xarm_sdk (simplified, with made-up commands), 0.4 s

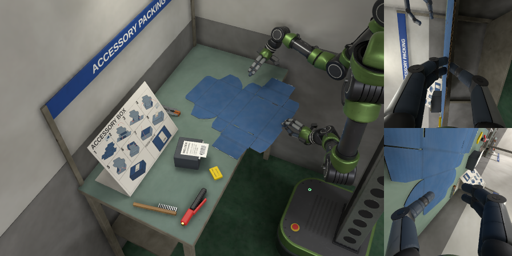R 607 -231 928, 28 83 -47, -26 54 80, 51, tips 0 -35 145, 12 34 147, -12 34 147. L 354 -62 821, 97 -25 -6, -5 2 -100, 0, tips 0 7 145, 12 -7 145, -12 -7 147. Base. Camera 114 1199 2259, 34 -55 -76, -88 -47 -5
right.set_servo_cartesian([607.4, -230.8, 927.9, 120.6, 21.8, 173.6])
right.set_gripper_position(347)
right.move_thumb(0.0, -34.9, 145.3)
right.move_index(11.5, 33.7, 146.8)
right.move_middle(-11.5, 33.7, 146.8)
left.set_servo_cartesian([354.1, -62.4, 821.0, -93.3, 0.1, -104.7])
left.set_gripper_position(0)
left.move_thumb(0.0, 7.2, 144.7)
left.move_index(11.5, -6.8, 145.5)
left.move_middle(-11.5, -7.1, 147.1)
base.move(0.0, 0.0, 0.0)

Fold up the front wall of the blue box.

right.set_servo_cartesian([606.4, -230.0, 901.4, 120.6, 21.8, 173.6])
right.set_gripper_position(352)
right.move_thumb(0.0, -35.8, 145.6)
right.move_index(11.5, 33.9, 146.8)
right.move_middle(-11.5, 33.9, 146.8)
left.set_servo_cartesian([357.8, -45.8, 791.2, -84.9, 2.5, -104.1])
left.set_gripper_position(3)
left.move_thumb(0.0, -13.5, 132.8)
left.move_index(11.5, 9.2, 137.9)
left.move_middle(-11.5, 12.9, 136.1)
